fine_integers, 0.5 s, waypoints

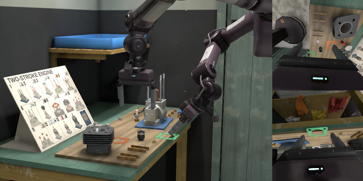R 422 1 48, 64 -1 -77, 1 100 0, 91. L 503 216 182, 0 -10 -99, 100 -2 0, 106. Base. Camera 28 1515 475, 34 -92 -17, -94 -35 0
42153,52,4790,133,24472,-81,9123,50341,21566,18249,21862,21504,-1165,10618,0,0,0

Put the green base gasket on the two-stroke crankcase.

43103,52,2477,135,24414,-48,9123,50341,21580,18246,21854,21498,-1156,10618,-6,1,4
